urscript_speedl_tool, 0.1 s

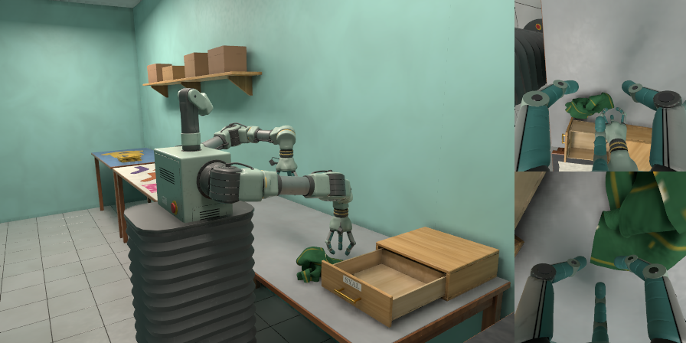R 329 639 1485, 0 100 0, -73 0 69, 47, tips 0 -32 147, 28 16 147, -27 16 147. L 120 412 1615, 1 100 0, 28 0 96, 73, tips 0 45 147, 39 -22 147, -39 -22 147. Base. Camera 691, 0 20 98, 100 3 0

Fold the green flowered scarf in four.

speedl(in_tool([-0.006, -0.006, 0.059, 0.00, 0.00, 0.00]), a=5) # right
rq_move(170) # right
set_thumb([0.000, 0.000, 0.000]) # right
set_index([0.000, 0.000, 0.000]) # right
set_middle([0.000, 0.000, 0.000]) # right
speedl(in_tool([0.000, 0.000, 0.000, 0.00, 0.00, 0.00]), a=5) # left
rq_move(123) # left
set_thumb([0.000, 0.000, 0.000]) # left
set_index([0.000, 0.000, 0.000]) # left
set_middle([0.000, 0.000, 0.000]) # left
set_base([0.000, 0.000, 0.00])
